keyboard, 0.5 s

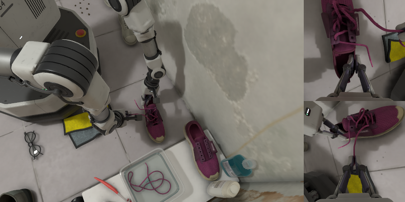R -64 831 293, 30 85 44, 15 41 -90, 5. L 12 882 381, -21 93 -30, -95 -26 -16, 4. Camera 947, 5 91 40, 100 -5 0

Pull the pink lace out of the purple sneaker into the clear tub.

R> d7 r10 s2 l1 z23 L> x3
